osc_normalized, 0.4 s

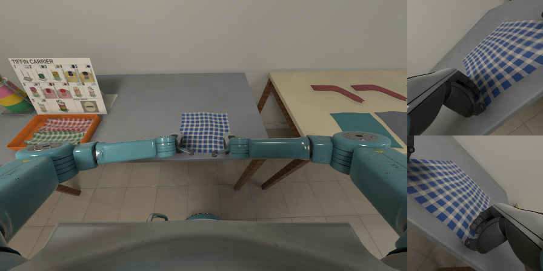R 462 -114 15, 1 0 -100, 100 -4 1, 23, tips 15 28 124, 21 66 125, 4 66 125. L 467 120 15, 0 -1 -100, -100 -5 0, 23, tips 15 -28 125, 21 -66 126, 4 -66 125. Base. Head 0 55. Camera 126 0 611, 57 0 -82, 0 -100 0

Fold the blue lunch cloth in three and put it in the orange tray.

[0.000, 0.001, -0.003, 0.000, 0.000, 0.000, 0.99, 0.007, 0.111, -0.029, -0.003, -0.069, -0.019, 0.000, -0.035, -0.013, -0.002, -0.001, 0.003, 0.000, 0.000, 0.000, 0.60, 0.002, -0.012, -0.001, 0.003, 0.012, -0.001, 0.001, 0.008, -0.002, 0.000, 0.000, 0.000, 0.000, 0.000]
